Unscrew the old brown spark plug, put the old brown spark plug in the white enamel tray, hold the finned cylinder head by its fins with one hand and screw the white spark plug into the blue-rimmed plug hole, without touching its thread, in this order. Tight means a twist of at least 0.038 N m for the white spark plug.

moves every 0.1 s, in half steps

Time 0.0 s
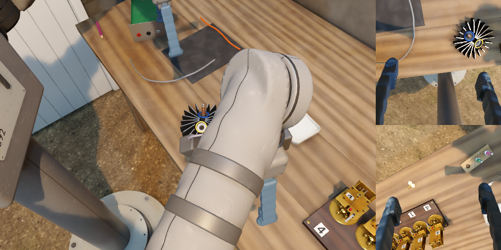C557 R513631298500600500473500596124e467582231 L474627397500600500527500404124e430580466

hold
R494504508501488498500 L505506495498500500500
R482510521505468495500 L516516488494500501500
R470520538510442489500 L526534480488500503500
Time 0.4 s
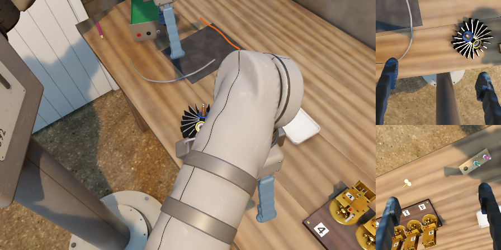C557 R512631300501600501466499594124e466584231 L474628397500600499527499404124e430581466

R457530551513420485500 L535550475482500504500
R450538557513404478500e491592490 L539562474480498503500
R448542559512398474500e488604493 L541566474480498503460
R450546557510398471500e483608498 L537568475480498503460
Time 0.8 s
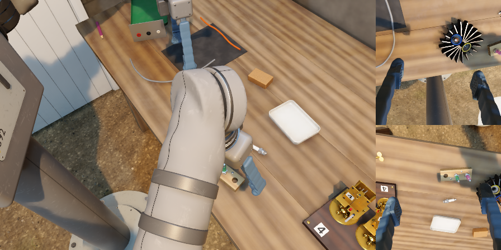C557 R503638311511598514417502556124e465598229 L482640392497599486528488405095e432589465

R449548555507400468472e480608503 L535572473480500503460
R449548555504400464500e473610506 L531572476480500503460
R451548553503402460500e467612510 L529574477480500503472
R453550552500402457500e460614513 L527574475482498502500
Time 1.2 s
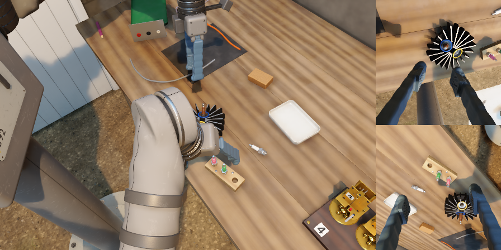C557 R494647320521594526403522497096e461618230 L488653387494596474528477407040e433598463

R454552550498404455500e453614517 L523576474482498502500
R454552550495406452500e445612519 L516574474484498502500
R456552549492408448500e439608519 L511570475484498502500
R458550549491410443500e432602518 L505558478
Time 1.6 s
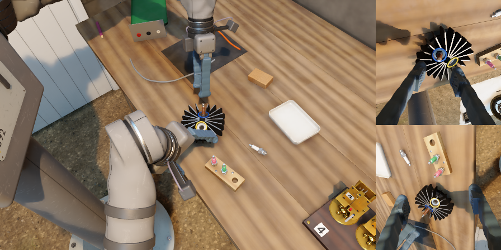C557 R486657329530587538431547445096e452638233 L491666382493593465530468410040e433607462

R460550548488412441500e427592511 L501540485494500499500
R462550548485414438500e425580505 L500522492
R463550546483416436500e427566497
R465550545480418433500
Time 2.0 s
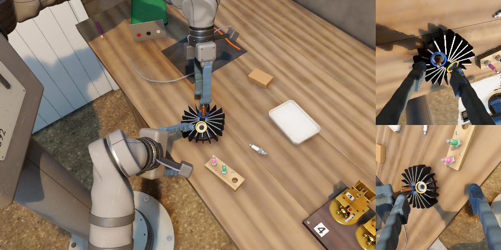C557 R479666338538578549490556418096e439653234 L491670381493593463530467411040e433611461

R469548544479420429500
R474548545477424427500
R478546544476426425500
R485546542474430424500
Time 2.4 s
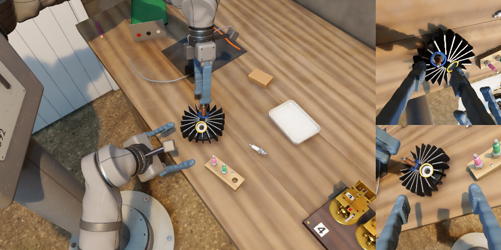C557 R474674346546567558551534421096e431657231 L491670381493593463529467410040e433611461

R496544542473432420500
R505538538477446436500
R511528530486466458500
R510518518493486481500
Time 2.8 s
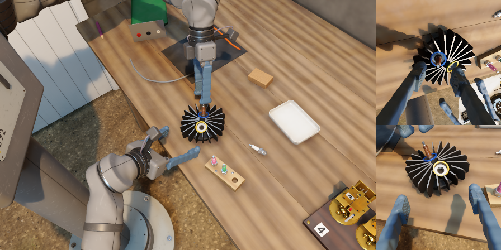C557 R475680352550558564578503437096e430656229 L491670381493593463529467410040e433611461

hold
R503504503
hold
hold
R502500500 L500502498500500500480
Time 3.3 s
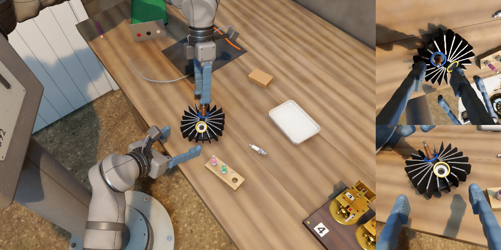C557 R475681353550557565579500439096e431656229 L491670381493593463529467410040e433611461

R508506506 L501516494
R515514513 L501532487500500502500
R519520520 L499538486
R519520520 L499536486
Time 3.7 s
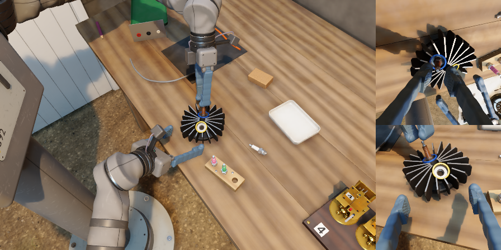C557 R477683355550557565579500439096e432656231 L491673380493593463530467410020e434613459

R517518519500498500500 L497532488
R514516517 L498528490
R514514515 L498520492
R510512516
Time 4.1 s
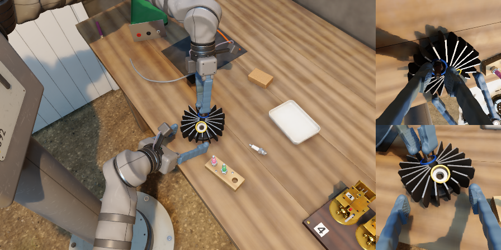C557 R480686359550557565579500439096e433657234 L490679377492593463530467410020e434615458

R509508510
hold
hold
hold
R500502500500500500460
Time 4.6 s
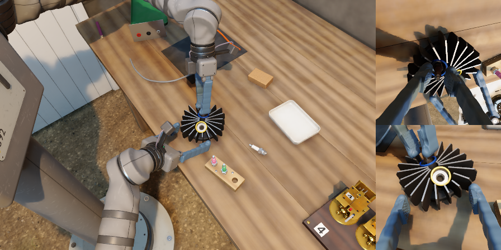C557 R481687360550557565579500439096e434657236 L490680377492593463530467410020e434616458

R500502500500500500460
R500502500500500500460
R500500500500500500460
R500500500500500500490
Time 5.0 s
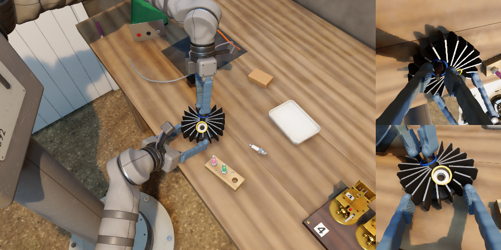C557 R481687360550557565579500439079e434657236 L490679377492593463530467410020e434616458

R500500500500500500490
R500500500500500500490
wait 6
L500500500500498500480
L502502501501488504500
L502502501505450519500
L502500500506408536500
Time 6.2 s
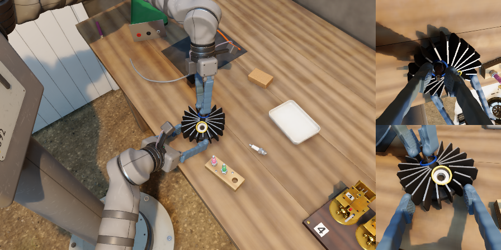C557 R481687360550557565579500439079e434657236 L491680377493593463535468412020e434616458

L500500500509380547500
L500500500510370551500e492528494
L500500500510368553500e494530491
L500500500510368553500e494530491
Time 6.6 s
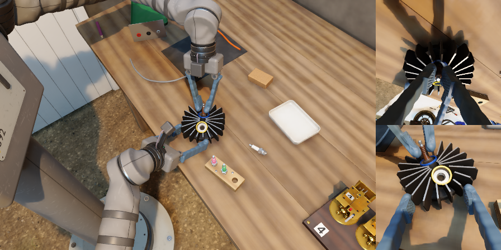C557 R481687360550557565580500439079e434657236 L491680377493593463590491458009e433620457

L500500500512368553500e494526491
L500500500512368553500e494526491
L500500500512366553500e494528491
L500500500510366553500e491530490
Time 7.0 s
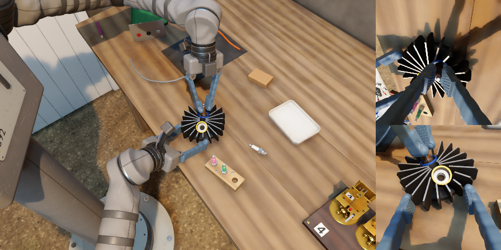C557 R481687360550557565580500439079e434657236 L491680377492593463584526547009e432625455

L500500500510366553500e491530488
L500500500512368551500e493532487
L498500500512368551500e492532485
L498500500512368553500e492534483
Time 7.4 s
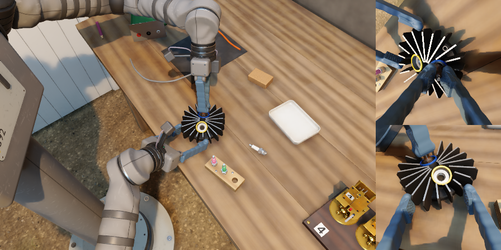C557 R481687360550557565580500439079e434657236 L491680377493593463511537592009e431631453

L500500500510368553500
L500500500510368553500
L500498498510366553500
L500498498512366553500
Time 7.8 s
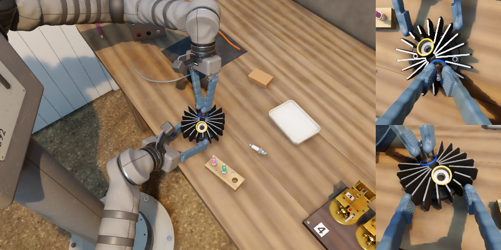C557 R481687360550557565580500439079e434657236 L491680377493593463430522568009e429637450

L500498498512368553500e496524482
L500498500510368553500e500512490
L500500500510368553500e500502498
L500500500510368553500e500500500
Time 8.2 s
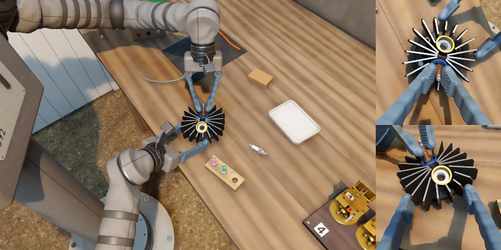C557 R481687360550558565580500439079e434657236 L491680377493593463401489493009e429640447

L500498500512368553500e501502498
L500498500512368553500e497514488
L500498500510366553500
L500498500509374549510
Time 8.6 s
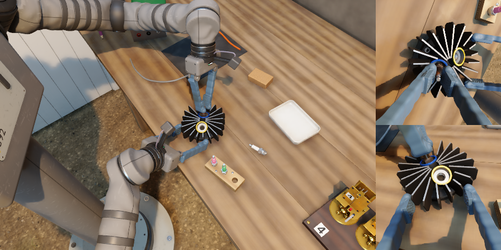C557 R481687360550557565579500439079e434657236 L491679377492593464436467430009e428642446

L500500500506410536500
L500500500505452519500
hold
L500500500500496502500
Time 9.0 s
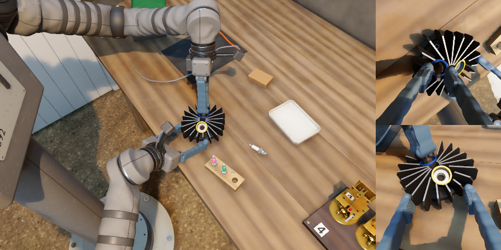C557 R481687360550557565579500439079e434657236 L491679377492593463487463408019e428645443

hold
hold
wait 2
L500500500496546482500
L500500500491590463500
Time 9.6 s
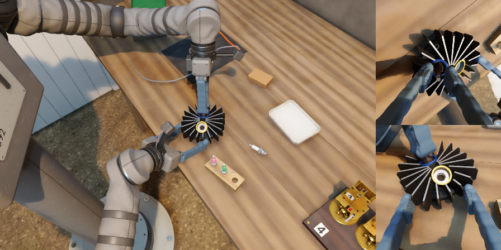C557 R481687360550557565579500439079e434657236 L491679377492593463480462410019e428645443

L500500500491622451500
L500500500490630449500
L500498500490632447500e508466525
L500500500488632447500
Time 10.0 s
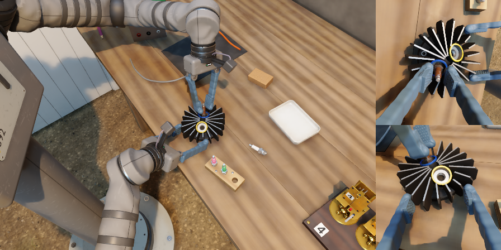C557 R481687360550557565579500439079e434657236 L491679377493593464414476456019e429638449

L500500500488632449500
L500500500488632449500
L500500502488632449500
L500500500488632447500
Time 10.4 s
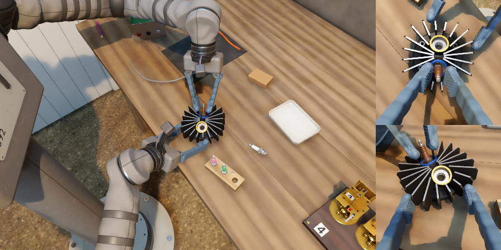C557 R481687360550557565579500439079e434657236 L491679377492593463407506536019e431631452

L500500500490630447500
L500498500490630447500
L500498500488632447500e505474511
L500500500488632449500e504476509
